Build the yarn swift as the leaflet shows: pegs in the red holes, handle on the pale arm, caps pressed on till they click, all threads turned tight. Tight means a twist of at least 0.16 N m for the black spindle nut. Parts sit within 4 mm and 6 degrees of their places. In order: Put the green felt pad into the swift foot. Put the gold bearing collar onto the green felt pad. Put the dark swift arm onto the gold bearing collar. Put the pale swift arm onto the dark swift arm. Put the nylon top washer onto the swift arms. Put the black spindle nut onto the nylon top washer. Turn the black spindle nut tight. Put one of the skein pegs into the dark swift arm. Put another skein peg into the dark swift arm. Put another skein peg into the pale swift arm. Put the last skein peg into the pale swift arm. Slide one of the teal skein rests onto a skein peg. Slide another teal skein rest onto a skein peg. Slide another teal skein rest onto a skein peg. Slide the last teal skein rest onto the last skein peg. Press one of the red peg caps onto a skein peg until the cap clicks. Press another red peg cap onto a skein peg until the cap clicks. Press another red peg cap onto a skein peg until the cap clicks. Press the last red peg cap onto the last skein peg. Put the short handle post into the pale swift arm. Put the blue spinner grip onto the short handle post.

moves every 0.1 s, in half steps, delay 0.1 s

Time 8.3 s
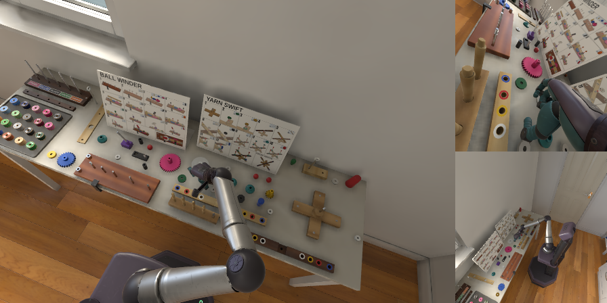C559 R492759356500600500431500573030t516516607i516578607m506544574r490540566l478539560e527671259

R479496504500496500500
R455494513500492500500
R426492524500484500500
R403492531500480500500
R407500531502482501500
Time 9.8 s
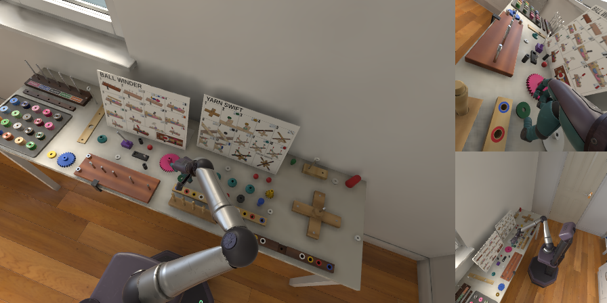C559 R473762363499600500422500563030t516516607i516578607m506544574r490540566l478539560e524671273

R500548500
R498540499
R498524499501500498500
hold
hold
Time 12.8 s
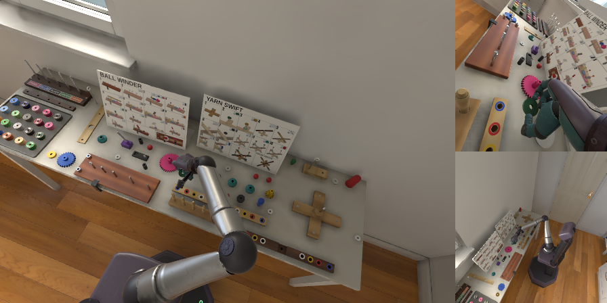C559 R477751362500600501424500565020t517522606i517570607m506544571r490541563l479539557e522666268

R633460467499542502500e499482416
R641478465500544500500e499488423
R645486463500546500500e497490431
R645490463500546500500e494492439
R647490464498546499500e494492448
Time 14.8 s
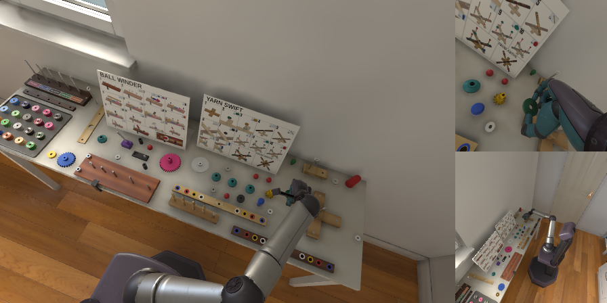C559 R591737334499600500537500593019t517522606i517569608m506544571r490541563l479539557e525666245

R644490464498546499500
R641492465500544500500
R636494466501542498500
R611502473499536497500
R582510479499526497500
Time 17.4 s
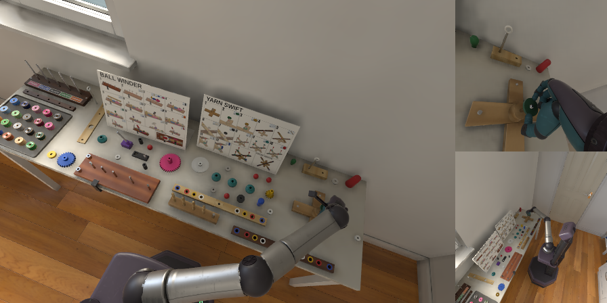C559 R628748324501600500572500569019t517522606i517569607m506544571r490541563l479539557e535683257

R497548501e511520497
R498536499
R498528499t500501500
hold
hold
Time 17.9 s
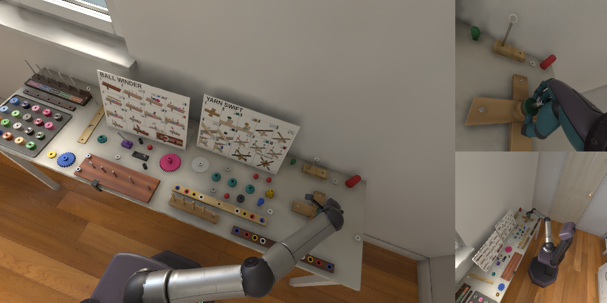C559 R628756324500600500572500569019t517522606i517569607m506544571r490541563l479539557e537686257

hold
hold
hold
Rt500499500i500501500
Rt500496500i500504500
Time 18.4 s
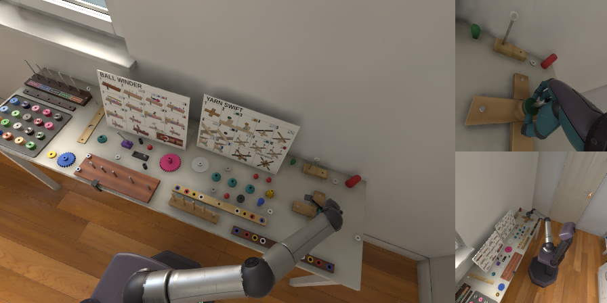C559 R628757324500600500572500569019t517522607i517569607m506544571r490541563l479539557e537687256

Rt498494500i499506500
Rt497490504i498510502m500500502r500500502l500500501
Rt499494502l500500502
Rt500497502m500500503
Rt501501500r500500502
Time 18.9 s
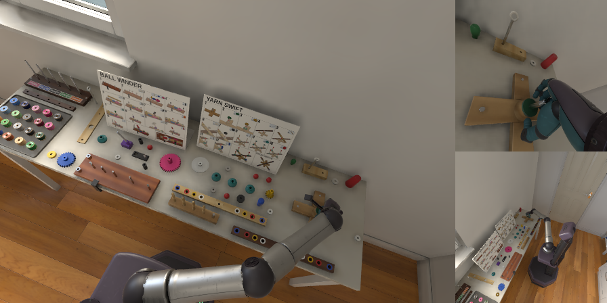C559 R628758325500600500572500569033t515513609i516578609m506544572r490541564l479539558e537687256

Rl500500501
Rr500499501
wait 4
R497498498
hold
hold
hold
R497484501
R497468501
R497444501
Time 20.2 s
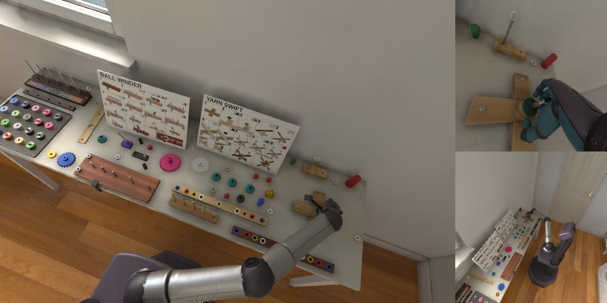C559 R628757324500600500572500569033t516514609i515580609m506544574r490540566l479539560e537687256

R498428499
R498424499
R498432499
R496454500
R496474500499500502500
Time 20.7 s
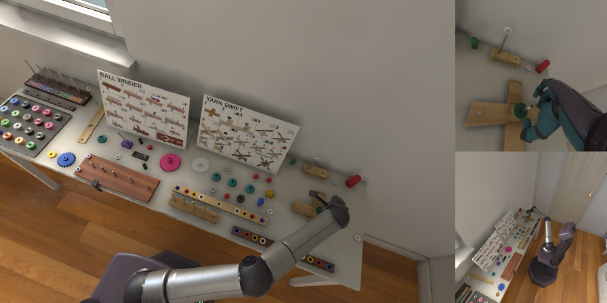C559 R628745324501600500572499569033t516514609i515580609m506544574r490540566l479539560e535682257

hold
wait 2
R498498499
hold
hold
Rt500498503i500503505m500500504
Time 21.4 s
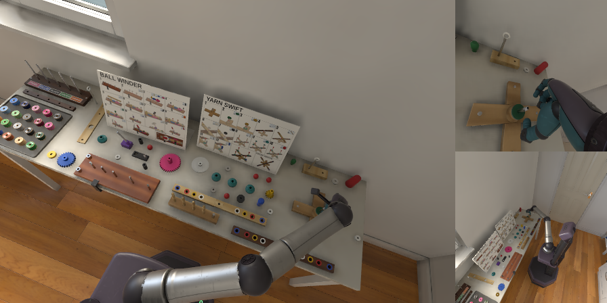C559 R628742325500600500572500569033t516514609i515580609m506544574r490540566l479539560e535682258

Rt501492511i502512513m499504523
Rt501483514i504520515m499526544
Rt498478510i505521509m500552545
Rt500483504i506510503m501553528
Rt500490500i504505500m501537509
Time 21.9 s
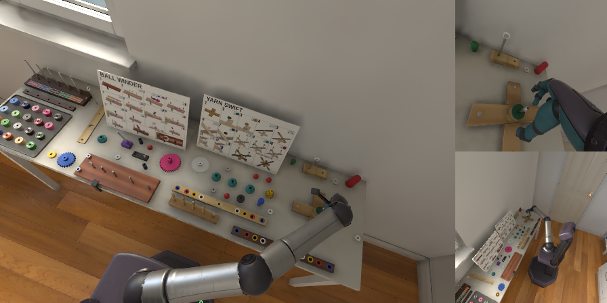C559 R628742325500600500572500569081t515494624i519603625m505578623r490540566l479539560e535682258

Rt500496499i503502499m501519500
hold
R496496500t499505501i501494500m500494499
R486484501t499517501i501489500m500488500
R470470503501498498500m500488500
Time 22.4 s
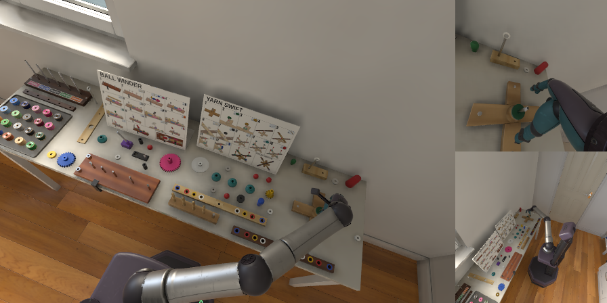C559 R628742325500600500572500569095t515490624i523600626m506601625r490540566l479539560e535682258

R436466511501492498500t500513500i500489499m500488500
R401472518500488500500t500512500i500488500m500488500
R372484524500486500500t500507500i500487500m500488500
R357492525500484500500t500507500i500494500m500494500
R350498525500484500500t500504500i500495500m500495500e435422469
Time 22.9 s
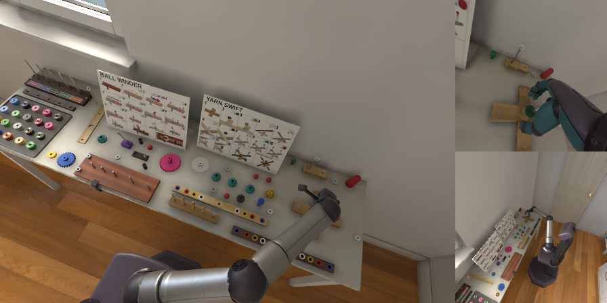C559 R612737328501600500568500573055t515511624i524581625m506582625r490540566l479539560e528670253

R348498526499482502500m500496500e435430473
R347500528499482502500t501500500i500499500m500499500e436436479
R347500528499482502500t500502500i500499500m500499500r500500499l500500499
R348500526500482500500m500499500r499500500l501500500
R349500524500484500500i500498500m500498500r500500499l500500499
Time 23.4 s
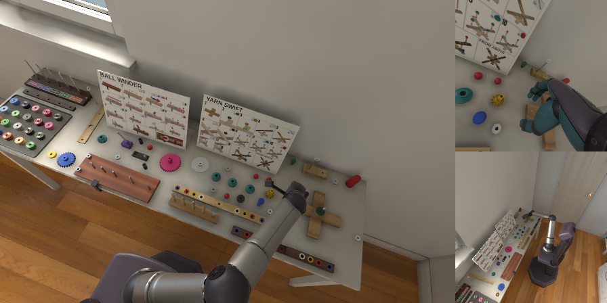C559 R582737334501600500559500581049t515515624i524578625m506579625r490540565l479539559e514655248

R348498526500482500500t499500500i500500501m501500500r500500501l500500501
R349500527499482502500t500501500i500501500m501500500
R349500527499482502500i500501500m500501500
R349500527499484502500
R349500527500484500500m499500500
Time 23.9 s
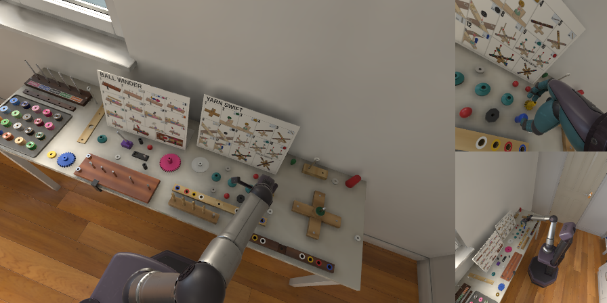C559 R552737340501600499549500587047t515516624i524578625m507578625r490540566l478539560e500645248

R349500527500482500500
R350500525500482500500e439476506
R349500527501482503500
R350500525501482503500
R352500526499484502500
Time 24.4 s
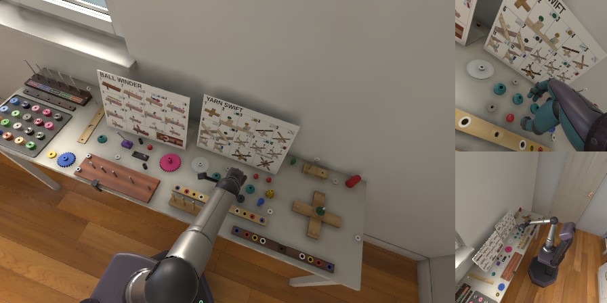C559 R523738346501600500538500592046t515516624i524578625m506578625r490540566l478539560e487639250

R349500527500484500500
R349502527500482500500
R350502525500482500500
R352500526500482500500
R351500528502482501500
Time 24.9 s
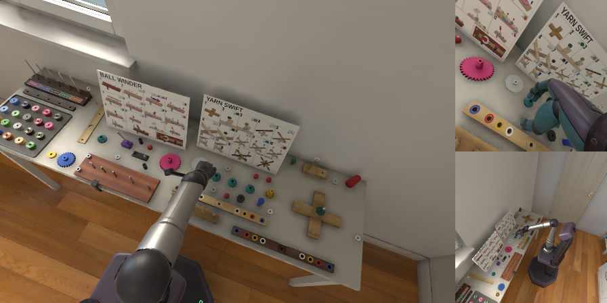C559 R493738351501600499527500596046t515516624i524578625m506578625r490540566l478539560e474636253

R352500526501484503500
R351500528501484503500
R351500528500484500500
R351500528500482500500
R350500525500482500500e499506546
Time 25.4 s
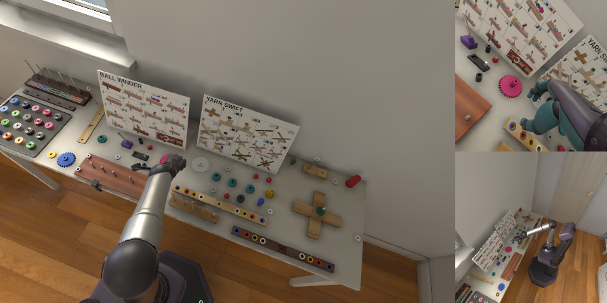C559 R463738357501600500516500599046t515516624i524578625m506578625r490540566l478539560e468635257

R350500525502482501500e502510552
R352498526502482501500
R352500526502482501500
R351500528500484500500
R351500528500484500500
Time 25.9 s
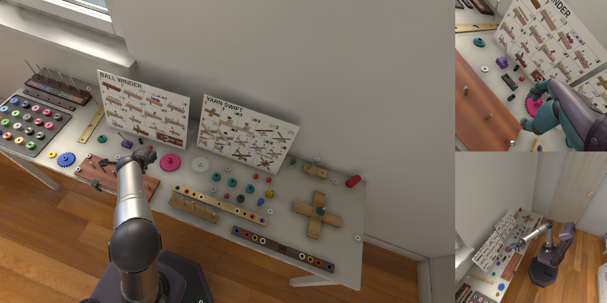C559 R433738363501600500503500600046t515516624i524578625m506578625r490540566l478539560e467637268

R352500526500484500500
R352498526502482501500
R350498525501482503500
R350498525501482503500e459540585
R352500526502484501500e454546586
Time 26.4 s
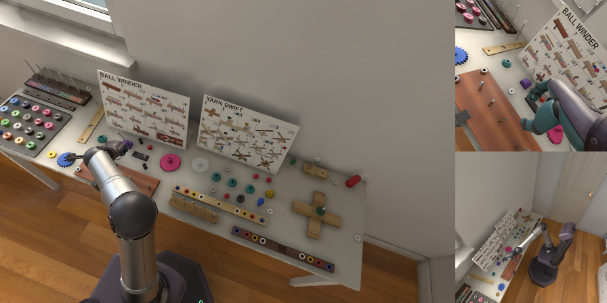C559 R403738369501600500491501600046t515516624i524578625m506578625r490540566l478539560e462642284

R352500526502484501500
R352500526502482501500
R352500526500482500500
R352500526500482500500
R353500525500484500500
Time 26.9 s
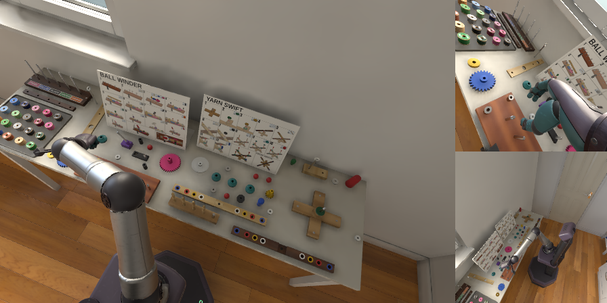C559 R374739375501600500480501598046t515516624i524578625m506578625r490540566l478539560e451652300

R353500525502484501500e409576556
R353500525502484501500e405584551
R352502526501482503500
R352506526502482501500
R357518525502484501500
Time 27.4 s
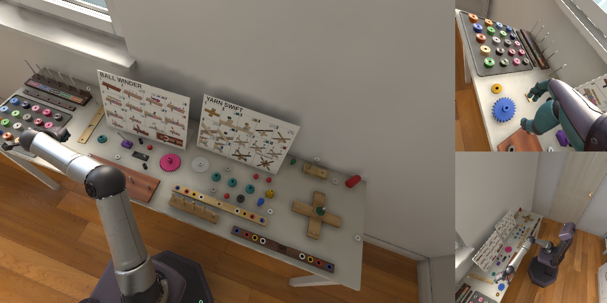C559 R344739381501600499468501595046t515516624i524578625m506578625r490540566l478539560e433667312

R377546520502486501500
R402572517502488501500
R438584510
R467576504
R488552500
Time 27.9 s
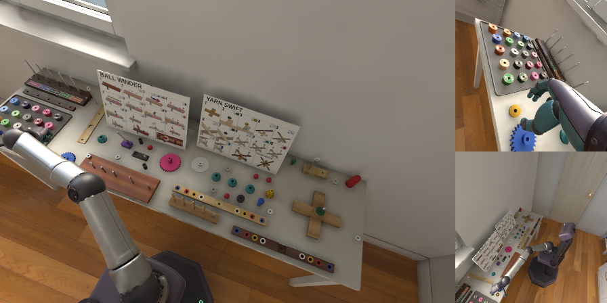C559 R323750385501600499460501592046t515516624i524578625m506578625r490540566l478539560e412688314

hold
hold
hold
hold
hold
hold
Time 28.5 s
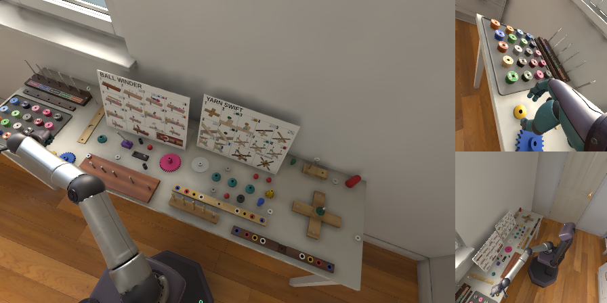C559 R322755386500600500460500592046t515516624i524578625m506578625r490540566l478539560e410691315

hold
R504498498
R506498497
hold
R504496498
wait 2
R499512497
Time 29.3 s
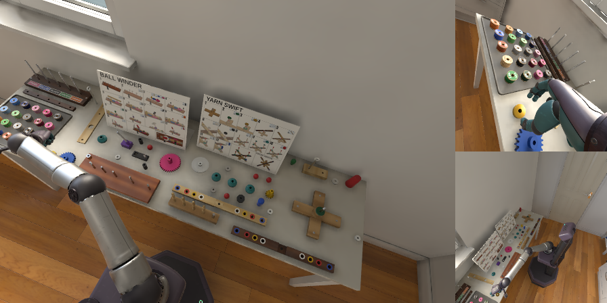C559 R322755386500600500460500592046t515516624i524578625m506578625r490540566l478539560e411691315

R498526496
R498542496
R500550496e498526508
R502546497
R504538498
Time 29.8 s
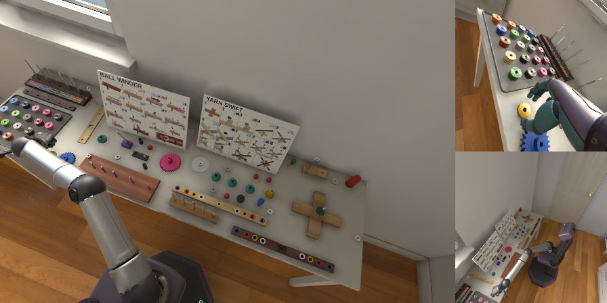C559 R322762385500600500460500592046t515516624i524578625m506578625r490540566l478539560e410693315

R502522497
hold
R501502498
Rt500505500i500495500m500495500
hold
Ri500495500
